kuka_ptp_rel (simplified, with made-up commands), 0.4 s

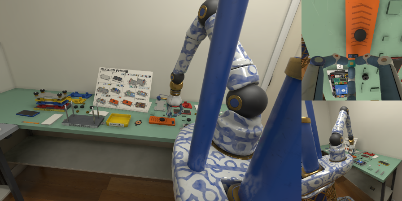R joints -30 33 -1 123 -3 21 62, 407 191 61, 7 1 -100, 87 -49 5, 18, tips 0 -18 132, 15 8 133, -15 8 132. Torso joints 589. Base. Camera -400 273 504, 92 6 -40, 9 -100 5

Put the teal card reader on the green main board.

PTP_REL {A1 11.84, A2 -5.20, A3 1.36, A4 14.27, A5 -1.10, A6 -9.34, A7 -9.57}
GRIP(3.7)
SET_middle({middle_x -0.7, middle_y -0.2, middle_z 1.2})
